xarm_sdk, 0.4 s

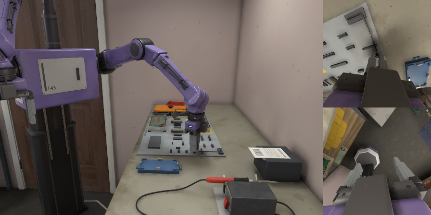R 415 -280 229, 0 0 -100, 0 -100 0, 94. L 632 286 31, 0 0 -100, 19 -98 0, 12. Base. Camera 1125 -410 439, -67 69 -27, 72 70 -1
right.set_servo_cartesian([415.2, -280.1, 229.1, 180.0, 0.0, 0.0])
right.set_gripper_position(850)
left.set_servo_cartesian([632.2, 286.3, 31.2, -179.8, 0.2, 11.0])
left.set_gripper_position(112)
base.move(0.0, 0.0, 0.0)

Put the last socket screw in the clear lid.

right.set_servo_cartesian([415.1, -280.0, 229.1, 180.0, 0.0, 0.0])
left.set_servo_cartesian([632.1, 286.1, 31.0, -179.8, 0.2, 11.0])
left.set_gripper_position(4)
